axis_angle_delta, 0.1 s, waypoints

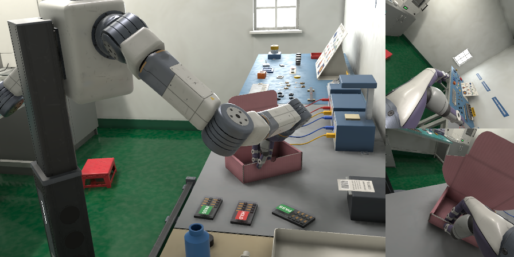R 449 -268 59, -26 5 -97, 17 98 0, 0, tips 15 36 124, 20 49 125, 4 50 124, -12 49 121, -27 49 109. L 309 499 369, 95 -31 1, -31 -95 8, 96, tips 15 12 123, 21 -106 124, 4 -106 125, -13 -107 122, -28 -104 102. Base. Camera -353 -1232 657, 48 81 -35, 85 -53 -6

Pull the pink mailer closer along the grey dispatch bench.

right position: -1.2 3.4 0.0; rotation: 0.00 -0.01 -1.00 18.4; thumb: 0.1 1.2 -0.4; index: 0.0 -0.7 -0.3; middle: 0.0 -0.2 -0.1; ring: 0.0 -0.2 0.0; little: 0.0 -0.1 0.0
left position: 0.0 0.0 -0.1
base: 0.0 0.0 0.0
